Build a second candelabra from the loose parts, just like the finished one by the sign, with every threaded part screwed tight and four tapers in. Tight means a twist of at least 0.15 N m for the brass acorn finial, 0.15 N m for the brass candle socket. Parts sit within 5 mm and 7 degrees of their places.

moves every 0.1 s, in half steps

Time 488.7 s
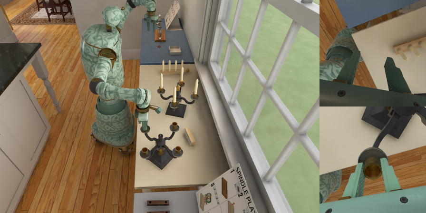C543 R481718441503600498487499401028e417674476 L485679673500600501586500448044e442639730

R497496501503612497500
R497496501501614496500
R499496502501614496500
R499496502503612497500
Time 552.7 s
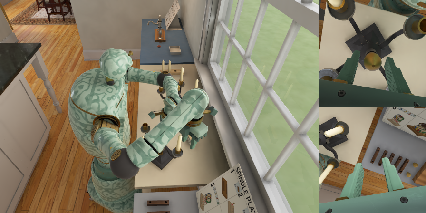C543 R529665370499600501561501421034e476642335 L502710421476597499494500600044e510674492

L502498501502500473500
L500498500502502473500
L502498501500502477500
L502498501501500481500
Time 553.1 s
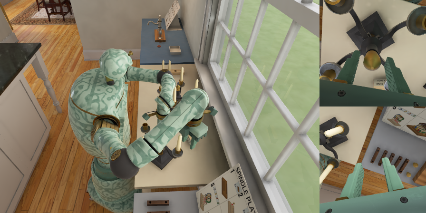C543 R529665370499600501561501421034e476642335 L503709421494600500495500600044e510670492

L500498500501500487500
L498498499500500494500
L500500500
hold
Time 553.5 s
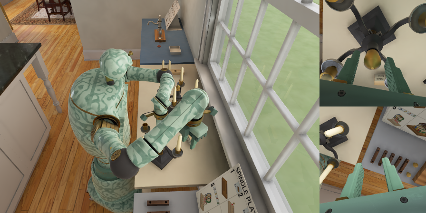C543 R529665370499600501561501421034e476642335 L503709421500600500495500600044e509669492

L499500502500500500460
L497498501500500500460
L498498499500500500467
hold
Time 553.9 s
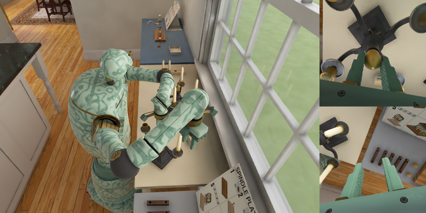C543 R529665370499600501561501421034e476642335 L503709421500600500495500600027e509669492

hold
hold
L497498501500544500500
L497498501502588501500
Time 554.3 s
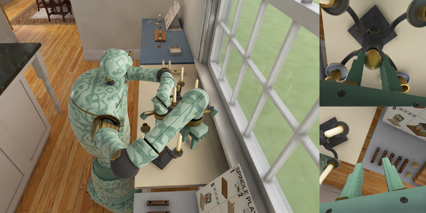C543 R529665370499600501561501421034e476642335 L503709421501600500516500599027e509668492

L497498501502606501500e497478503
L499498502502608501500
L499498504502608501500
L499498504500608500500
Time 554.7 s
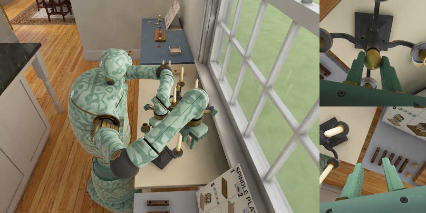C543 R529665370499600501561501421034e476642335 L503710421500600500582499558027e509663493

L499498504500608500500e497482501
L499498504502608501500
L499496502502608501500
L499496502502606501500
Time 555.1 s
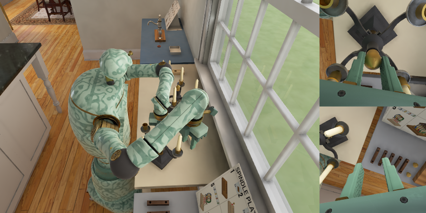C543 R529665370499600501561501421034e476642335 L503710421500600501598500482027e508659493

L499496502500608500500
L499496502500608500500e497486503
L501496503502608501500
L501496503502608501500
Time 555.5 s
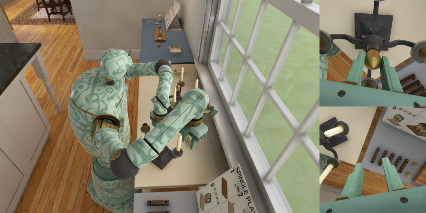C543 R529665370499600501561501421034e476642335 L503710421500600501556500417027e507656493

L501496503500606500500
L501496503500606500500
L501496503502608501500e496490499
L501496503501608498500
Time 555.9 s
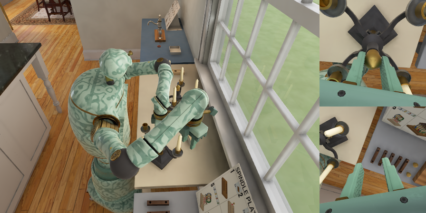C543 R529665370499600501561501421034e476642335 L503710421500600501480501402027e506653493

L502496501501608498500
L500496500503600499500
L500496500500564500500
hold
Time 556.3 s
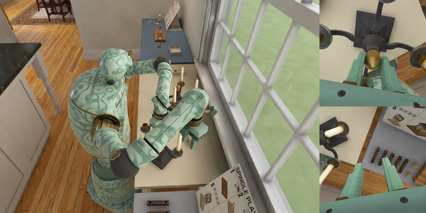C543 R529665371499600501561501421034e476642335 L503710421500600500429500429027e505651493

hold
hold
L500496500501500498510
hold
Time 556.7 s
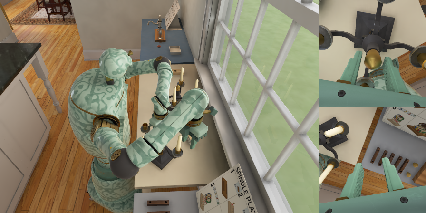C543 R529665371499600501561501421034e476642335 L503709421501600501429501429037e505651493

hold
hold
L499500502500474500500
L499498502500430500500
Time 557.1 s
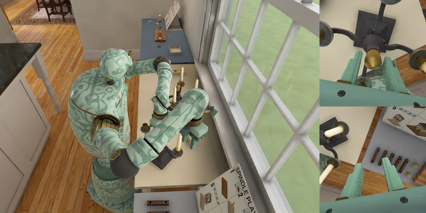C543 R529665370499600501561501421034e476642335 L503709421501600501440501420037e505651493

L500498500500398500500e506516500
L498500499498388499500
L498500499498388499500
L499500502500386500500
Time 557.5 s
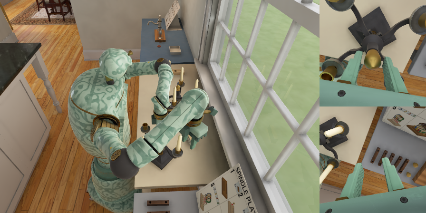C543 R529665370499600501561501421034e476642335 L503709421501600501517501401037e506654493

L499500502500386500500
L498500499500386500500
L500498500498386499500e506518500
L499498502499388497500
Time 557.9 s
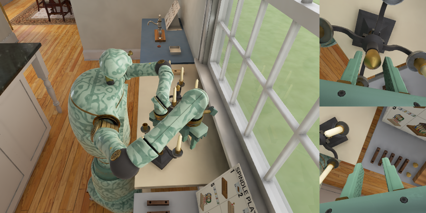C543 R529665370499600501561501421034e476642335 L503709421500600500585500447037e507656493

L499500502501388498500
L498500499500386500500e505522498
L498500499500386500500
L499500502501386498500
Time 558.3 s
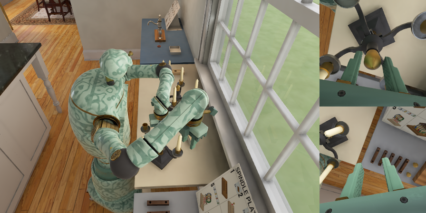C543 R529665370499600501561501421034e476642335 L503709421500600501596500528037e508661493

L499500502499388497500
L497500501499388497500
L498500499500386500500e503526493
L498498499500386500500
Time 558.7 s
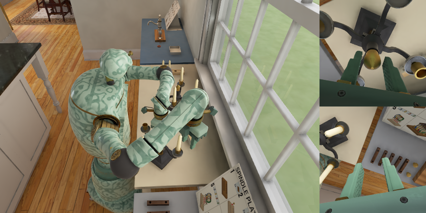C543 R529665371499600501561501421034e476642335 L503709421500600501543499590037e509665492

L500500500500388500500
L499500502501388498500
L497500501501388498500e501528492
L498500499501388498500
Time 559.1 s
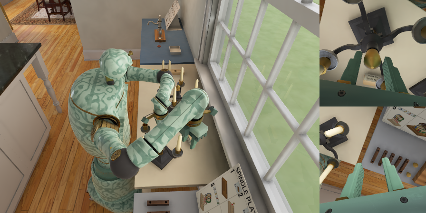C543 R529665371499600501561501421034e476642335 L503709421500600501463499593037e509670491

L498500499500386500500e501512498
L499500502498386499500e501498503
L499500502499386497500e500494500
L499498502501388498500
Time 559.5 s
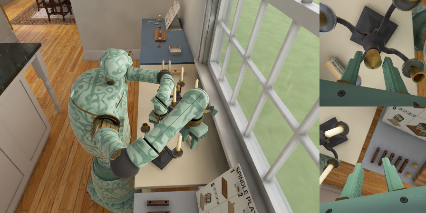C543 R529665371499600501561501421034e476642335 L503709421501600501406501534037e509671491

L498498499500388500500
L498500499500386500500
L499500502500412500500
L499500502500456500500
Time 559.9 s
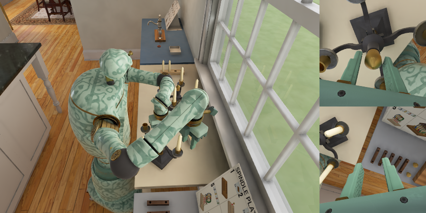C543 R529665370499600501561501421034e476642335 L503709421500600501406501465037e509675490

hold
hold
L498500499500502500463
hold
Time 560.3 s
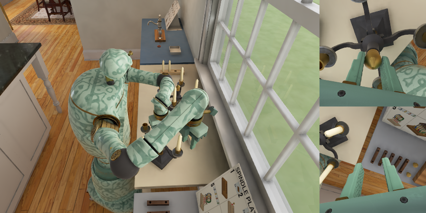C543 R529665370499600501561501421034e476642335 L503709421500600501407501464027e509675490

hold
hold
L500498500500526500500
L500498500500570500500
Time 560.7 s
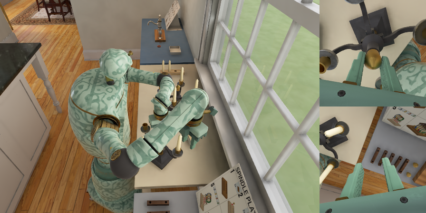C543 R529665371499600501561501421034e476642335 L503709421500600501403500477027e509675490

L500498500500600500500
L500498500500612500500
L500498500500614500500
L500498500500612500500
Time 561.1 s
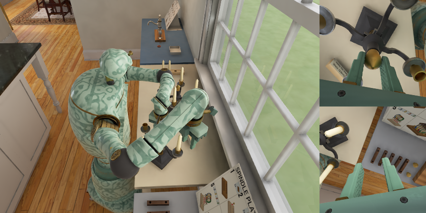C543 R529665371499600501561501421034e476642335 L503710421500600500417500556027e509669492

L497498501502612501500e497478501
L497498501502612501500
L497496501502614501500
L497496501502614501500
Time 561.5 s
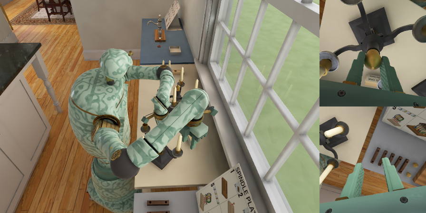C543 R529665370499600501561501421034e476642335 L503710421500600500486500599027e509664493

L497496501502614501500
L497496501500614500500
L497496501500612500500e496480500
L497496501500612500500
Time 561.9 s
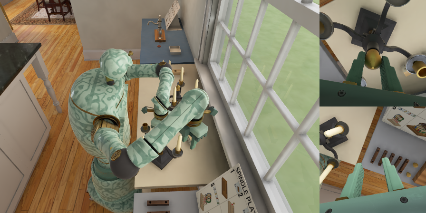C543 R529665370499600501561501421034e476642335 L503710421500600500564499577027e508659493

L499496502502614501500
L499496502502614501500
L499496504500614500500e497486503
L499496504500612500500
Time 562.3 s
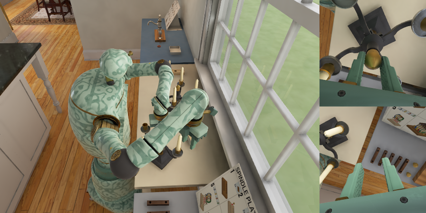C543 R529665370499600501561501421034e476642335 L503710421500600501600500504027e507656493

L499496502500612500500
L499494502500614500500
L499494502500614500500
L501494503500612500500e496488499
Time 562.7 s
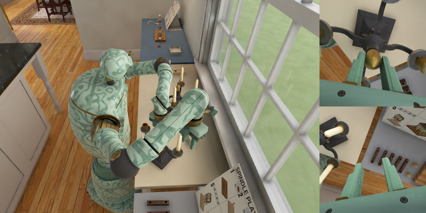C543 R529665370499600501561501421034e476642335 L503710421500600500570500428027e506653493

L501494503502612501500
L501494503503614499500
L501494503501614498500
L501494503500612500500e498496499
